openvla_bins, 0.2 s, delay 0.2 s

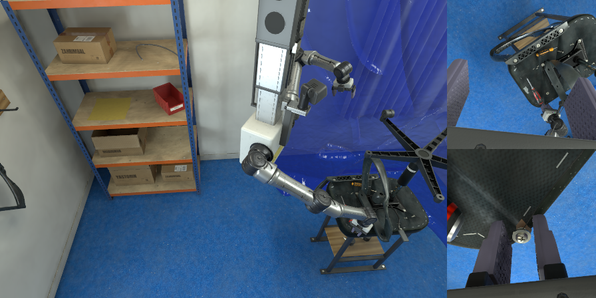R 777 478 1601, 1 70 71, 70 50 -50, 24. L 712 -326 1629, 34 61 72, 78 24 -58, 94. Base. Camera 1585, -1 -70 -72

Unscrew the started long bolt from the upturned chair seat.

127 128 128 129 186 188 66 128 128 128 128 128 128 255 128 128 128
